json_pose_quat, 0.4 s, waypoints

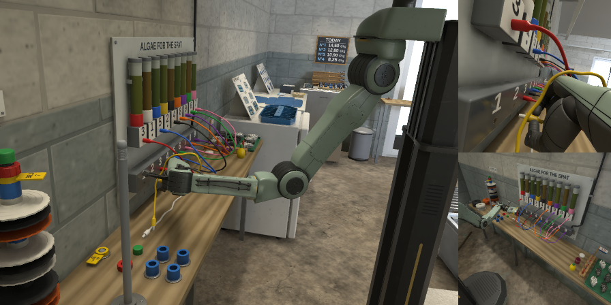R 726 44 876, 50 -44 -75, -1 -86 50, 2, tips 22 39 129, 25 66 131, 8 54 76, -13 52 67. Camera 252 1183 1400, 20 -93 -31, -97 -23 5
{"arm": {"position": [0.726, 0.044, 0.876], "rotation": [0.253, 0.932, 0.062, 0.251], "gripper": 0.002, "thumb": [0.022, 0.039, 0.129], "index": [0.025, 0.066, 0.131], "middle": [0.008, 0.054, 0.076], "ring": [-0.013, 0.052, 0.067]}}

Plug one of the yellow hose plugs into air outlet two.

{"arm": {"position": [0.733, 0.022, 0.874], "rotation": [0.260, 0.935, 0.023, 0.239], "gripper": 0.000, "thumb": [0.023, 0.045, 0.126], "index": [0.026, 0.060, 0.128]}}
